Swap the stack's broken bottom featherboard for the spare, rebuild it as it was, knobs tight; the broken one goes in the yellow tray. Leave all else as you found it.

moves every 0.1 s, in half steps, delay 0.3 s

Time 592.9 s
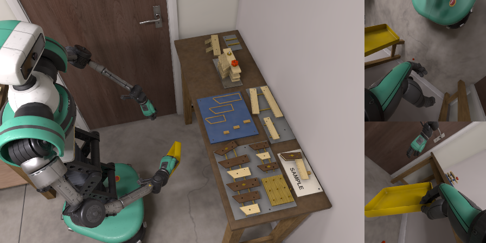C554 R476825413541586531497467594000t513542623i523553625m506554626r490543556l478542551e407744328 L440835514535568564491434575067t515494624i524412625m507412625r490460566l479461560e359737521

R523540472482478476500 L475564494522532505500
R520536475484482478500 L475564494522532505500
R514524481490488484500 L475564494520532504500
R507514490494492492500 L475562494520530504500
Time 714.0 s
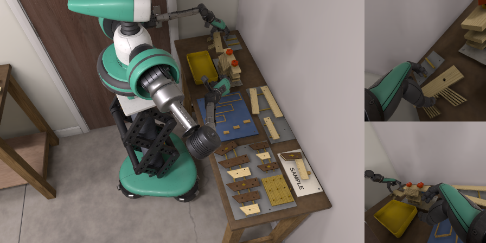C554 R532765504479554581591480537032t515523624i524570626m506570625r490541566l479539559e509712378 L543784616500600508400500496069t515495624i524412626m506411625r490460566l479461559e439731588

hold
L491514495500498500500
L485528493499496502500
L489534496
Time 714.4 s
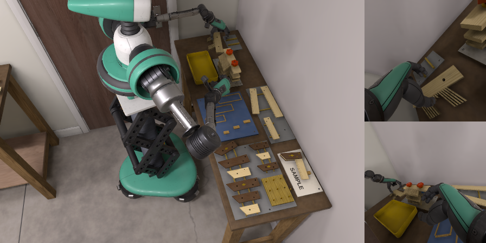C554 R532765504479554581591480537032t515523624i524570626m506570625r490541566l479539559e509712378 L543785616500600508400500497069t515495624i524412626m506411625r490460566l479461559e439731588

L496532499
L499524497
L501510498
L500502500
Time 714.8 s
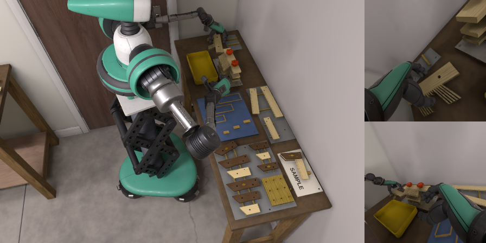C554 R532765504479554581591480537032t515523624i524570626m506570625r490541566l479539559e509712378 L541790615499600508400500495069t515495624i524412626m506411625r490460566l479461559e438733587

L500502500
hold
Li500499499
hold
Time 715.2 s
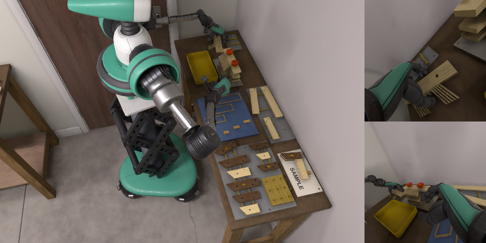C554 R532765504479554581591480537032t515523624i524570626m506570625r490541566l479539559e509712378 L541792615499600508400500495069t515495624i524412626m506411625r490460566l479461559e438734586

hold
Lt500497500i500503500m500503500
Lt500495500i500507500m500505500
Lt500495500m500505500
Lt500495500i500506500m500505500
Lt500495500i500506501m500505500
Lm500505500
